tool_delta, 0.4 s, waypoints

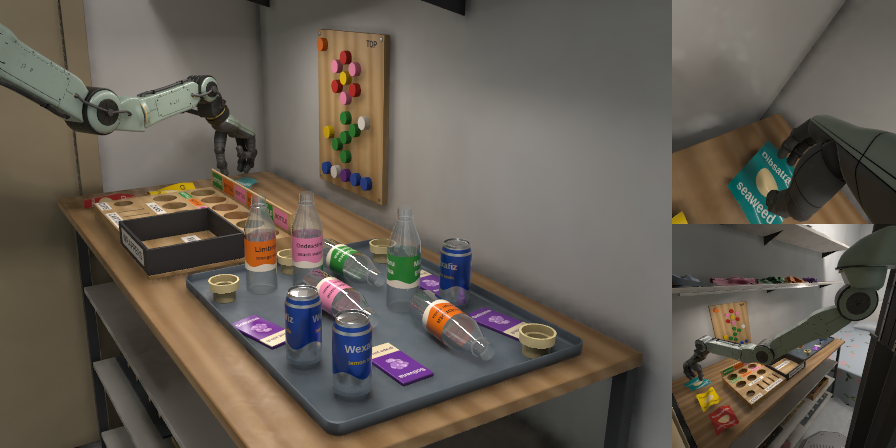R -285 472 1967, 0 100 -2, 61 2 79, 50, tips 19 22 148, 30 90 150, 8 91 149, -13 48 80. Base. Camera 523, 0 31 95, 100 0 0

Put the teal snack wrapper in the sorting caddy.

R503504506499500500501t500500500i500500501m500500500r500499500
